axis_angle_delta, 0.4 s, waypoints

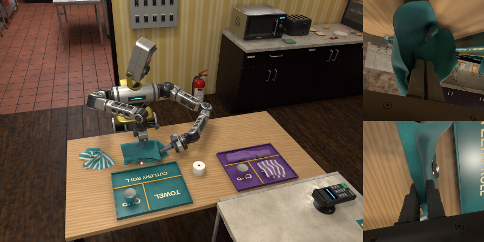R 489 -41 132, -7 0 -100, 100 0 -7, 11. L 495 72 66, 0 -93 -36, 100 0 0, 2. Base. Camera 1707 -229 1178, -77 26 -58, 29 95 4

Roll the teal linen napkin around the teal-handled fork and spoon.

right position: 0.0 0.0 0.2; gripper: 0.8
left position: 0.0 1.0 1.1; rotation: 1.00 -0.02 0.00 8.5; gripper: 0.3
